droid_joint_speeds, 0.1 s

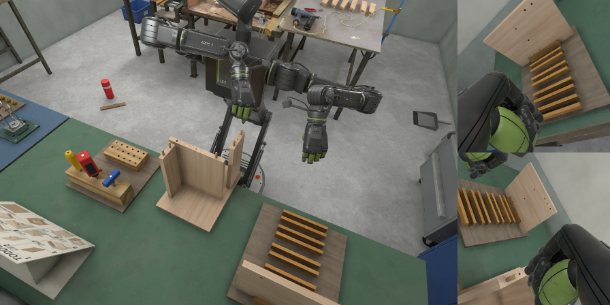R joints 124 3 -87 110 77 -73 73, 349 153 1156, 21 0 -98, 74 65 16, 0, tips 21 44 81, 17 48 125, 6 44 74, -10 40 67, -22 39 60. L joints 109 92 -82 132 74 -92 49, 361 402 1090, -3 10 -100, -96 -26 0, 0, tips 21 -44 81, 18 -47 124, 6 -43 74, -9 -40 66, -22 -39 60. Torso joints 418. Base. Camera 990 355 1778, -60 -23 -77, -42 91 6

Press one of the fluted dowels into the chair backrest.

[-0.14, 0.23, -0.03, 0.47, -0.62, 0.07, 0.91, 1.00, 0.000, 0.000, 0.000, 0.000, 0.000, 0.000, 0.000, 0.000, 0.000, 0.000, 0.000, 0.000, 0.000, 0.000, 0.000, 0.00, 0.00, 0.00, 0.00, 0.00, 0.00, 0.00, 1.00, 0.000, 0.000, 0.000, 0.000, 0.000, 0.000, 0.000, 0.000, 0.000, 0.000, 0.000, 0.000, 0.000, 0.000, 0.000, 0.000, 0.000, 0.000, 0.00]
